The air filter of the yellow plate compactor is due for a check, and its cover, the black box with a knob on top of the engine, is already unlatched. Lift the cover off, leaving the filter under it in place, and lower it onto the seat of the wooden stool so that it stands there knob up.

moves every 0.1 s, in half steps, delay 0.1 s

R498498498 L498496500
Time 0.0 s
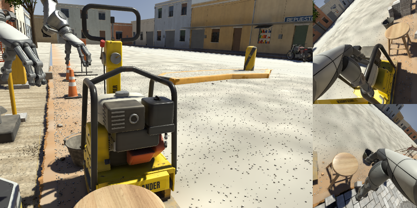C516 R413529402500600500593500463104t509490633i525612635m507613635r489613631e333459345 L400532541500600500407500537104t509510633i525388635m506387635r489387631e335435614

Le500506502
Le490526510
Le481546516
Le475560519
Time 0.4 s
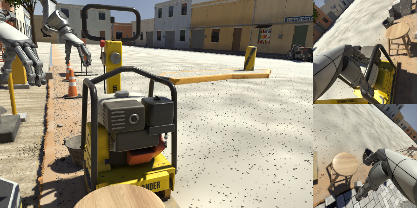C516 R413529402500600500593500463104t509490633i525612635m507613635r489613631e333460345 L401532541500600500407500536104t509510633i525388635m506387635r489387631e333440616

Le469576520
Le467586519
Le468594512
Le467602506
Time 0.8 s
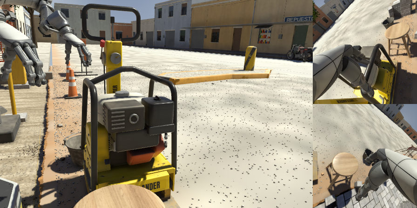C516 R413529402500600500593500463104t509490633i525612635m507613635r489613631e333460345 L401532542500600500407500537104t509510633i525388635m506387635r489387631e325457620

Le467612498
Le470616490
Le477602484
hold
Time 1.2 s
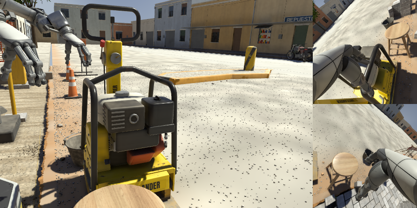C516 R413529402500600500593500463104t509490633i525612635m507613635r489613631e333460345 L401532541500600500407500537104t509510633i525388635m506387635r489387631e318479618

hold
hold
hold
Li498500500m499509500r500503500
Li496500500m499532493r499526500
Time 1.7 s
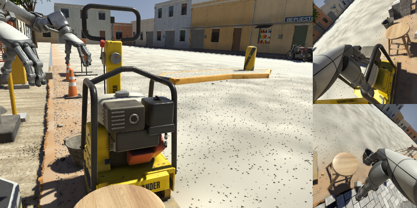C516 R413529402500600500593500463104t509490633i525612635m507613635r489613631e333459345 L401532541500600500407500537104t509510633i525388635m506389635r489387631e318481618

Li493500500m499556471r499558482
Li493500500m501552453r500563454
Lm502531454r501540446
Lr502514462
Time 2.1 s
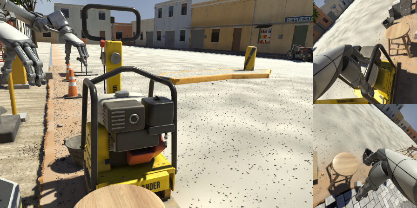C516 R413529402500600500593500463104t509490633i525612635m507613635r489613631e333459345 L401532542500600500407500537075t509510633i517388634m506450591r488455590e318481618

hold
Lm500501497r501501493
Lr500499495
L498498498t500499501i500501501
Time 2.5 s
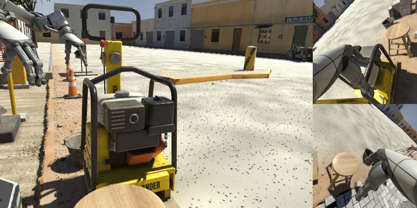C516 R413529402500600500593500463104t509490633i525612635m507613635r489613631e333459345 L401532542500600500407500537074t509510633i516388634m507453580r490457572e318481618

L504496497500494498500t500499500
L511492496497486496500t500498501i500502501
L524484496495478495500
L534480496495470493500i500503501
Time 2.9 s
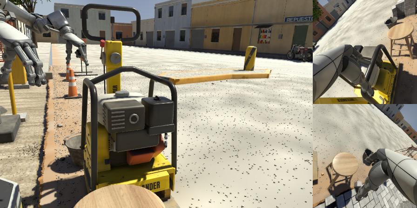C516 R413529402500600500593500463104t509490633i525612635m507613635r489613631e333459345 L403531541502600498404502528071t509508634i516389635m507453580r489456571e320484617

L542478496494466491500i500504501
L544476496492462491500t500494501i500509502m500500499r500500499
L544474494492462489500t500498500i500499500m499500500r500501500
L544474494492462489500t501496500i500500499m499500500
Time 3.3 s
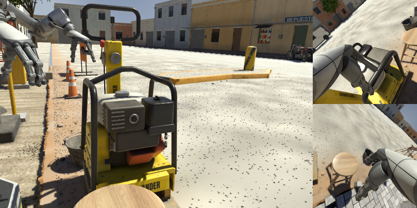C516 R413529402500600500593500463104t509490633i525612635m507613635r489613631e333459345 L413526540508599494400509502064t510504634i516396636m507453580r489456571e327493612

L544476494492462491500t500495501i500505501m500500499r500500499
L544476494492462491500t500485502i501516502m501500496r500500497
L544474494494462491500t500499500i500501500m501500500r500500501
L544474494494462491500t499500500i500499500m500500501r500500501
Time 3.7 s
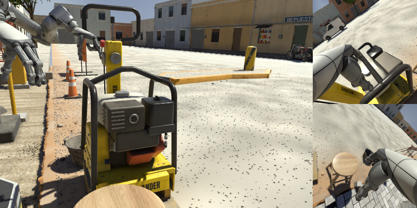C516 R413529402500600500593500463104t509490633i525612635m507613635r489613631e333459345 L424521539517598492405514472053t511497635i517402637m507453578r489457570e337501604

L544476494494462491500t499491500i500507500m500500499r500499499
L544476494492462489500t500503499i500498499m500500501r500500501
L542476494492462489500t500503498i500497498r500500501
L542476494492462491500t499505498i499495498
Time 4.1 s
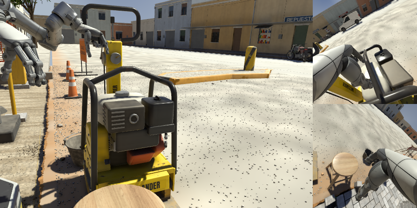C516 R413529402500600500593500463104t509490633i525612635m507613635r489613631e333459345 L433517538525596492416518449054t511498635i516401636m507453579r489457571e348507595

L544476494494462491500t500499499i500501499
L546474493494462491500t500495500i500505500e564510443
L543474492494460491500t501483500i501517500m500500498r500500498e563506443
L542474494492462491500t500497500i500503500m500500501r500500501
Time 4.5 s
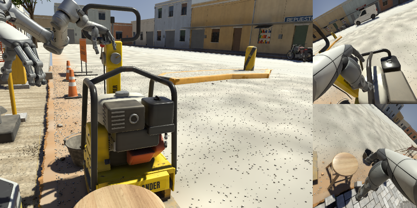C516 R413529402500600500593500463104t509490633i525612635m507613635r489613631e333459345 L442512537533594495434519428047t511493634i516407636m507453580r489457571e360510584

L537478493492466491500t500497500i500502500m500500501r500500501
L537478489494470491500t499505500i499493500r500500501e555456481
L537480489495470493500t500501500i500499500e566378528
L540476495495466493500e571336540
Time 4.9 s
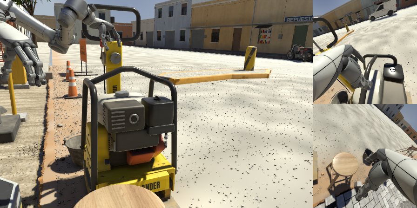C516 R413529402500600500593500463104t509490633i525612635m507613635r489613631e333459345 L451509535539592499453518414045t512491634i516407636m507453580r489457571e372500580

L541476500492462491500t500498500i500502500e566346514
L542474498490462492500t500493500i500507500m500500499r500500499e561372486
L544474496490462492500t500501500i500501500m499500500r499500500e555394469
L544474494490462492500t500499500i500502500r500500501e551410458
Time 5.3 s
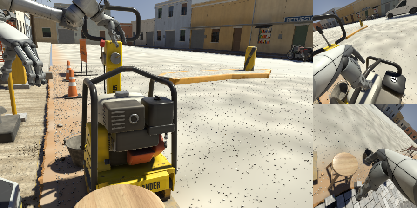C516 R413529402500600500593500463104t509490633i525612635m507613635r489613631e333459345 L461504535544590505479516403039t512488634i516412636m507453580r489457571e384473580

L543474492490462492500i500502500r500500501e548420450
L543472492490462492500t501490499i501512499m501500498r500500498e543436445
L543472492492462491500t500501500i500501500m501500500r500500499e539448440
L543474492492462491500t500499500i499500500e538458434
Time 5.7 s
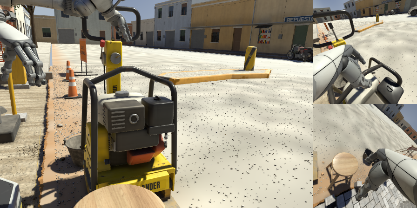C516 R413529402500600500593500463104t509490633i525612635m507613635r489613631e333459345 L471499534547587512508510401032t513484634i517418635m507453579r489457570e393458570

L545474491492462491500t500499500i499498500m500500501r500500501e537468428
Re503500504 L549472491492462491500t500497500e536476420
L559476489492464491500t500497500i500503500e533486408
L573478488494468491500t500498500i501503500
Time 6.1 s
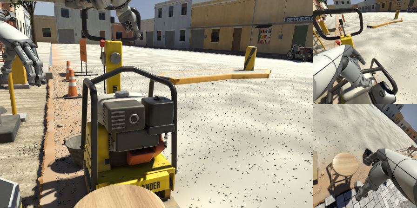C516 R413529402500600500593500463104t509490633i525612635m507613635r489613631e333459345 L482495533547586520535503406033t513484634i516416635m507453580r489457571e399453555

L571484489495478493500t500490499i501511499m500500498r500500498
L555490492497488496500t500501500i500501500m499500500r501500500
L530494496t500499500i500498500m500500501r500500501
L510496498r500500501
